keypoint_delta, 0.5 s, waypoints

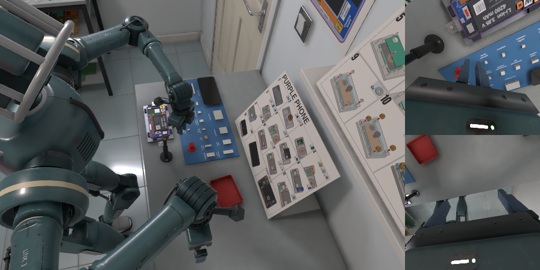R 8 722 219, 0 100 0, 22 0 -98, 110. L -43 943 673, -1 100 1, 47 0 88, 15. Base. Camera 1004, 3 82 57, 100 -4 0

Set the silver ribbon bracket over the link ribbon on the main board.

R500500500 L594503464480499502522499494 B500500500
